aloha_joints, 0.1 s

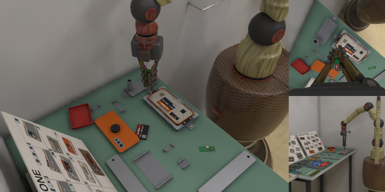R joints 7 -2 27 101 0 55 -53, 512 -59 948, -1 0 -100, -72 70 1, 10. Torso joints 94. Base. Camera 843 512 1567, -33 -61 -72, -86 51 -4
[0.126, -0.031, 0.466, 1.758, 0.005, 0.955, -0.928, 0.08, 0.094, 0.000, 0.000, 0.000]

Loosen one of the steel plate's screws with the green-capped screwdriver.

[0.127, -0.034, 0.467, 1.761, 0.005, 0.950, -0.418, 0.00, 0.094, 0.000, 0.000, 0.000]
